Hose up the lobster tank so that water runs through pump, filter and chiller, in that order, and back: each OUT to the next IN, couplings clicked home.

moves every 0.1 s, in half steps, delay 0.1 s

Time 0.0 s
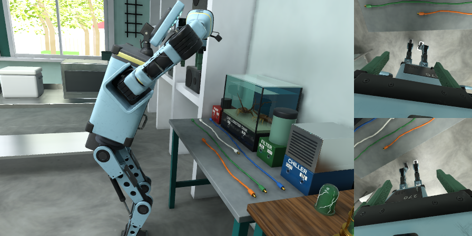C518 R529534551499600500499500400110e508504481 L510538612500600500499500400110e506503686

hold
B500499500
B500496502
B501492504
B502488506
B502484507
B502480508
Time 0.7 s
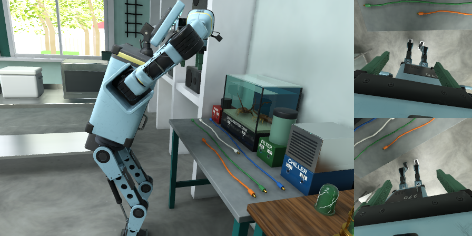C518 R529534549499600499500499400110e510504479 L510538610500600500501500400110e505503684

B503477510
B504475512
B504472513
B504469514
B504466515
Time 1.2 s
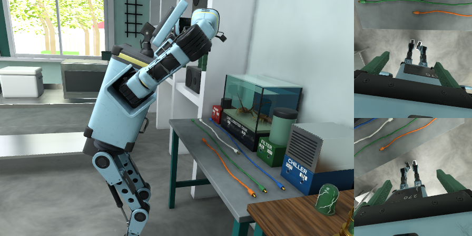C518 R533534539499600499505499400110e517504466 L511538598500600500505500400110e502503670

B504465516
B505464516
B505463517
B505462518
B505462517
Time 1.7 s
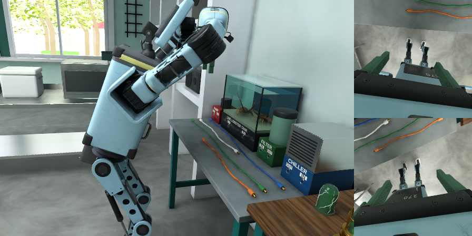C518 R538534525499600499511500401110e528504451 L513538583500600500511500401110e499503654

B505463517
B505463517
B505464516
B504466515
B504468515
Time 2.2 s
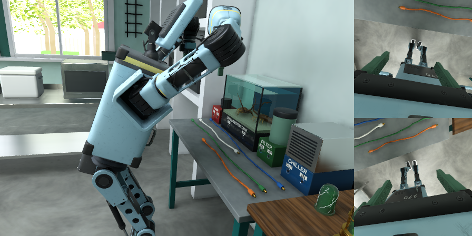C518 R545534510499600499518500402110e539504436 L516538567500600500518500402110e498503637

B504470514
B504472512
B503476511
B503479510
B502482508
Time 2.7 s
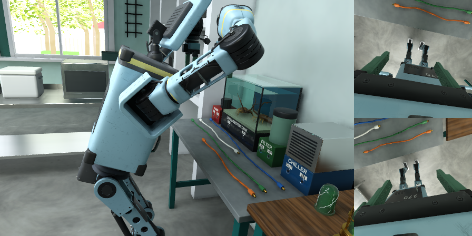C518 R550534501499600500522500402110e546504428 L519538556500600500522500402110e497503627

B501486506
B501490504
B501494503
hold
hold
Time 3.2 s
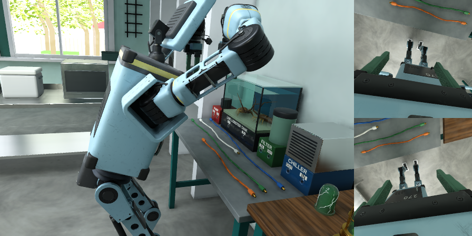C518 R553534496499600500524500403110e550504423 L520538550500600500524500403110e497502621

hold
hold
hold
hold
hold
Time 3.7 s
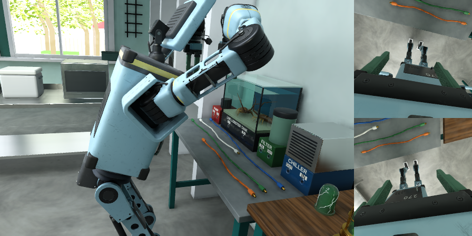C518 R553534497499600499524500403110e550504424 L520538551500600500524500403110e497503622

hold
E500502
E500506
E500508
hold
hold
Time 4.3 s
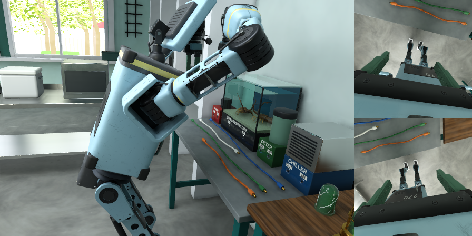C518 R553534496499600499524500403110e550504423 L520538551500600500524500403110e497503622

hold
hold
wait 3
R507520498499508498460 L508518508502492499460
R514540493498518493460 L516538519505482495460
R521558489496524491460 L522556528508474494460
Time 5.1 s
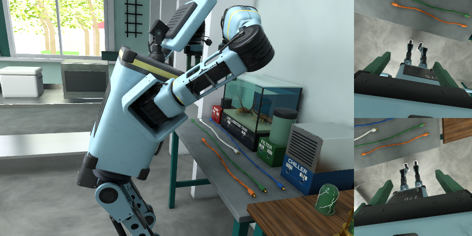C518 R554539496502600498518498402090e551505422 L522542552502600502531502405091e497504623

R526568488494528490460e503512486 L527564532510470494460
R526574486493532488460 L528570534512468493460
R526574486495534488500 L528572536512468493500
R526576486495534488500 L528572536510468492500e504514509
R528576487495532488500 L528570534510466492500
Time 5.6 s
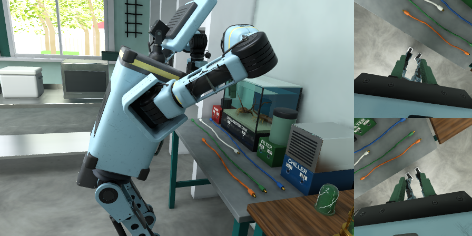C518 R561559492511599491487492401036e553509420 L530561562506599513558508419036e498509626

R528574487495532488500 L528570536513466491500
R526576486493532488500 L528572536512468493500
R526574486493532486500e513514514 L528570534512468493500
R526574486495534486500e513514514 L526572536511466490500
R526574486495534488500e516518517 L526572536511466490500
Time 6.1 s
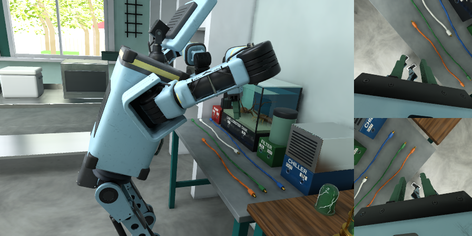C518 R568580488518596480456490411036e557514423 L537581571506596526581510442036e503514627

R524574486495532488500e519524521 L526570536512468493500
R524576486495532488500e519524521 L528572534512468493500
R526574486495532488500 L528570534511468490500
R526574486493532488500 L526570536511466490500e528526489
R524576486493532488500 L524570535512466493500
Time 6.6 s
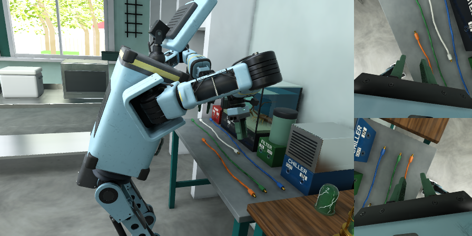C518 R575600484520593468430491429036e563521430 L545600581503593538596508472036e511522625

R524574486495532486500 L526570536512468493500
R524576486495532486500 L526570534510468492500
R524574486495532488500 L524568533511468490500
R522570485495532488500 L523566533510470492500
R518558488496526491500 L520558528510474494500e519554499
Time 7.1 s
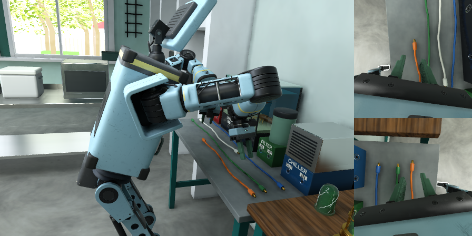C518 R582621480519588457411497454036e568533437 L552619590496588547600503503036e518533622

R515546491496520493500 L515544520508480494500e512548501
R507526496 L507524512
R502506499500502498500 L503506503500498498500
R498500500
L500500500500500500500
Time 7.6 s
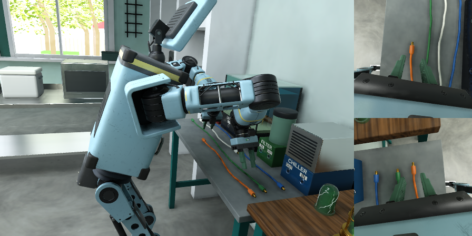C518 R584627479518587453407500463036e569537440 L554625593494587550599500513036e520540622

R502502499500500500500 L500502502500498500500
R507518489500506500500e502520490 L497518518500494500500e492528516
R512538478500510500500e505542481 L493536533500490500500e485544527
R513550474500512500500e505544481 L492546539500488500500
R512550478500512500500 L495548534500488500500e487542519
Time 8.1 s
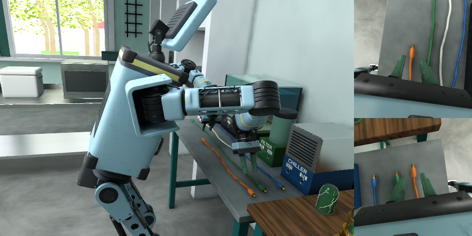C518 R586634475515587452405500469036e570544437 L553632599490587549598500520036e518547626

R508550484500512500500 L495552528500490500500e490552514
R507552489500508500500 L495554521500492500500e494546507
R503552495500504500500e502546500 L497556512e498544501
R500550498e499552496 L499554504e498550500
R500542498e499542498 L498546500500500500500e499544498
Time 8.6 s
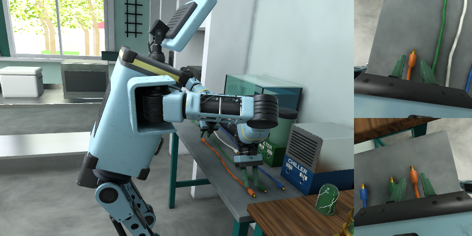C518 R587647472512587451403499475036e571552437 L552645604487587548597500525036e516557628

R502528499 L500532502
R500516500 L500516500
L500506500
hold
hold
R500500500500500500464 L500500500500500500464
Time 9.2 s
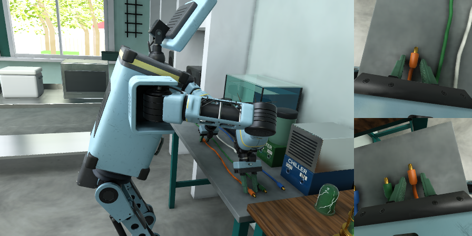C518 R587652472512587451403500475036e571558437 L552651604487587548597500526036e516564627

hold
hold
hold
hold
hold
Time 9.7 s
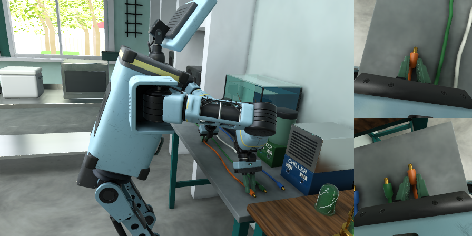C518 R587652472512587451403500475017e571558437 L552651604487587548597500526018e516564627

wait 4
R500488500 L500488498
R500468500 L500468498
R500446500 L503448497
R502430500 L503432497
R504428501500494500500 L505430497500506500500e496458507
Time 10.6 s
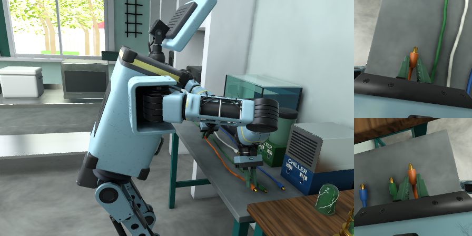C518 R587641472512587452403500475017e570552434 L553641603487587548597500525018e515558629

R508438502500484500500 L509440498500516500500
R514442503500476500500 L515444500502524500500
R519438505498470500500 L522440502500530500500
R525438506498466500500e491454487 L529442499500534502500
R529446507500466500500e490458489 L534448496500534502500
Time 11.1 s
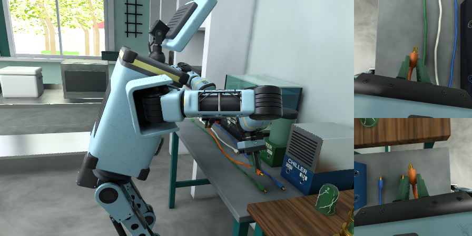C518 R592624473524586456412500453017e568541430 L557624603499587550600500502018e513548631

R533456508500464500500 L540456490500534500500
R533466507500464500500 L542466480500536500500
R533474507500464500500 L545474468500536500500
R533482507500464500500 L548484457500536498500e523484475
R531490506500466498500 L549492445500536498500e532488465
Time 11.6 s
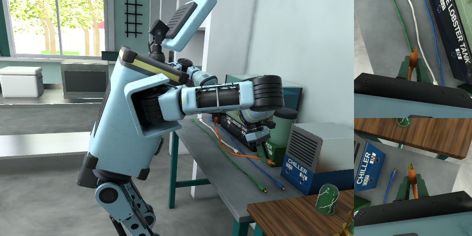C518 R601616475537587466433499426017e566535425 L569616596516587547595500468018e516543627

R530496504500466498500 L549496436500536500500e535496461
R527500501500464500500 L548500426500536500500e536500458
R523500500500464500500 L547500415500536500500e540502448
R516498500500464500500 L542500408498536500500e539502446
R511500499500464500500 L536502402498536500500e537506444
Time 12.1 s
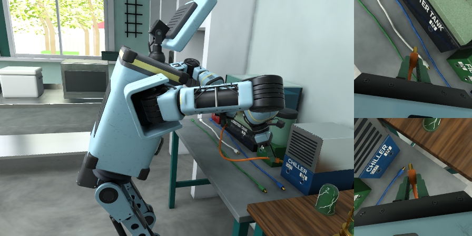C518 R607615476546587480461500408017e564534419 L582615575531587540579500438018e526542614

R507498498500466498500 L532498401500534500500e533502443
R505500495500466500500 L531498396500536500500e532502438
R509502496500464500500 L534500399498536500500e528504441
R513502499500464500500e487520464 L539502407498534500500e525508442
R518508503500466500500e490530466 L542510416500534500500e523514444
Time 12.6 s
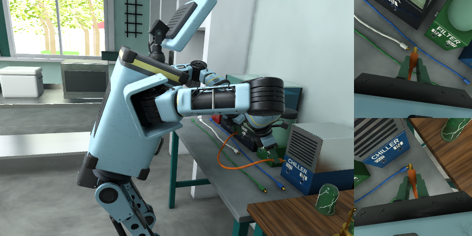C518 R610615475550586495491500400017e561535412 L590615550541587528557500418018e533543601

R524524502500466500500e493526478 L545524423500536500500e519524449
R528534505502466499500 L545532437499534498500e515528458
R525542506500470500500 L539540454499530498500e510530470
R525550506500478500500 L534548472500524500500
R527554507500488500500 L535552484500514500500
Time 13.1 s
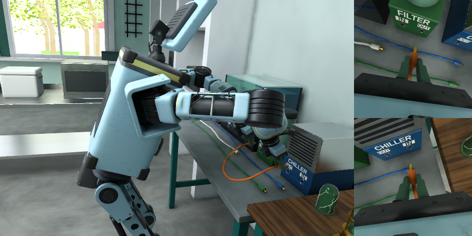C518 R616624476549587510521500402017e560541407 L601623532548587515530500404018e538549588

R531562508500494500500 L536560495500506500500
R537562509e516546525 L536562503
R535554509e513548522 L535554509
R531538508 L532536510
R523520508 L523518508
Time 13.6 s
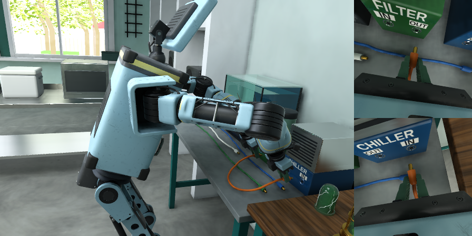C518 R625639478548587512525500403017e564552413 L611638532548587513525500403018e539561581

hold
hold
L500500500
hold
hold
